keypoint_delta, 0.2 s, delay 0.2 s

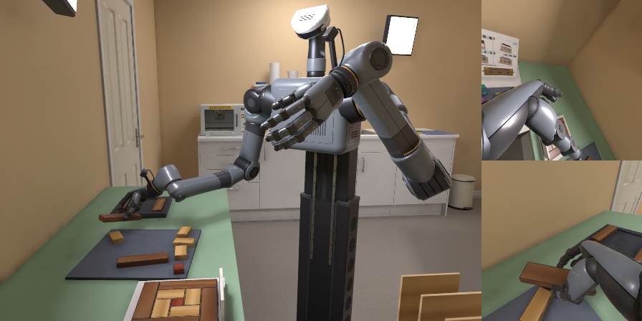R -429 448 1191, -49 74 -46, -64 6 77, 20, tips 17 22 123, 26 71 125, 6 45 64, -14 43 56. L 66 55 685, -83 43 34, 20 -35 92, 96, tips 17 13 122, 29 -106 123, 6 -107 125, -18 -107 121. Base. Camera 524, 0 20 98, 100 0 0

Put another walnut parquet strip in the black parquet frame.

R508502541461502545492500529t503514497i499487497m500500500r500500500 L500500500 B500500500
